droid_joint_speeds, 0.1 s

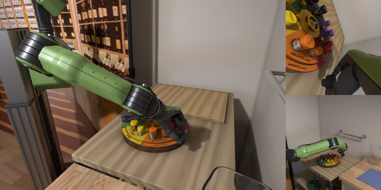R joints -34 112 79 25 55, 556 -534 81, 49 -31 -82, 61 79 6, 18, tips 15 24 124, 15 69 125, 6 46 63, -10 43 56. Torso joints 621. Base. Camera 340 -1008 444, 17 91 -38, 98 -19 -2

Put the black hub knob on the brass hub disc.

[0.01, 0.24, -0.05, 0.65, -0.17, 0.98, 0.000, 0.000, 0.000, 0.000, 0.000, 0.000, 0.000, 0.000, 0.000, 0.000, 0.000, 0.000, 0.000, 0.000, 0.000, 0.00]
